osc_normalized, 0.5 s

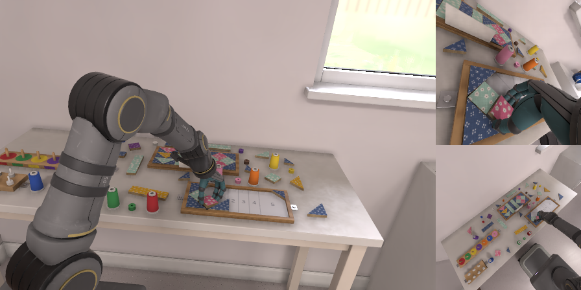R 463 -208 25, -13 10 -99, 68 -71 -17, 39, tips 13 12 105, 20 64 105, 6 64 105. Base. Camera -241 -233 567, 89 2 -46, 5 -100 7

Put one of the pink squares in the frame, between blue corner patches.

[0.000, 0.000, 0.000, 0.000, 0.000, 0.000, -0.19, -0.002, -0.039, 0.001, 0.001, 0.042, 0.002, 0.001, 0.032, 0.003, 0.000, 0.000, 0.000]
